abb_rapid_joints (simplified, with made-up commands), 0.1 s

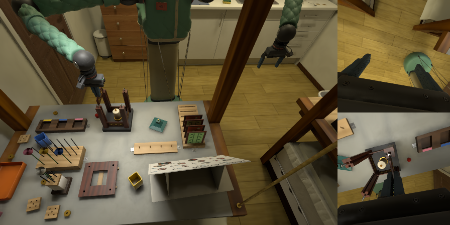R joints 79 76 -91 121 -98 82 51, 615 -431 261, 0 1 -100, -10 -99 -1, 4. L joints 17 108 -39 126 92 -63 27, 479 598 284, 0 0 -100, 0 -100 0, 110. Torso joints 827. Base. Camera 1317 -161 937, -62 10 -78, 12 99 3
T_ROB_R: MoveAbsJ [79.5,75.9,-90.6,120.7,-97.7,81.6,51.2], v10, fine, tool0;
T_ROB_R: g_MoveTo 3.9;
T_ROB_L: MoveAbsJ [16.6,107.6,-38.8,125.7,91.7,-62.7,27.0], v10, fine, tool0;
T_ROB_L: g_MoveTo 110.0;
Set_torso [827.3];
Set_base [0.0,0.0,0.0];

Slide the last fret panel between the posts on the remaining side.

T_ROB_R: MoveAbsJ [79.0,75.8,-90.8,120.6,-98.4,81.1,51.1], v40, fine, tool0;
T_ROB_R: g_MoveTo 0.0;
